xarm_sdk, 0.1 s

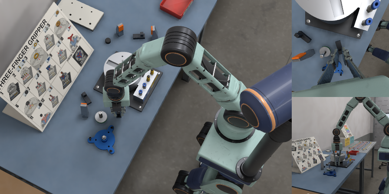R 454 106 63, -1 0 -100, -86 -51 1, 13. Base. Camera 49 682 1849, 17 -35 -92, -89 -47 1
arm.set_servo_cartesian([454.3, 106.3, 62.6, 179.6, 0.1, -59.4])
arm.set_gripper_position(82)
base.move(0.0, 0.0, 0.0)

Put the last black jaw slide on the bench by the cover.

arm.set_servo_cartesian([454.3, 106.2, 41.2, 179.9, 0.0, -59.4])
arm.set_gripper_position(0)
base.move(-0.1, 0.2, 0.0)
